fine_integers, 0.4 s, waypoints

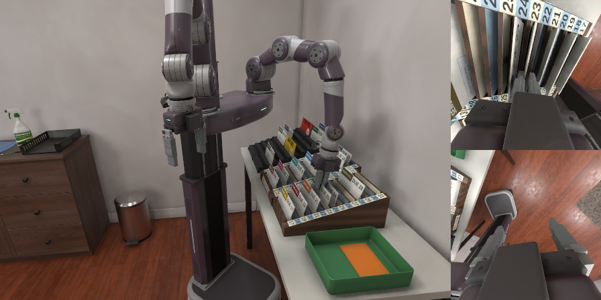R 215 -406 394, 0 0 -100, 0 -100 0, 94. L 395 93 128, -12 -12 -98, -71 -68 18, 11. Base. Camera 741 -854 671, -61 70 -37, 77 64 -5
21490,-40593,39371,31398,-9,34,9400,39547,9314,12823,27354,-11737,-971,1090,0,0,0

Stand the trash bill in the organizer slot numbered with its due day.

21500,-40531,39389,31414,0,-17,9400,39622,10015,15361,27357,-11809,-1024,1090,1,-119,0
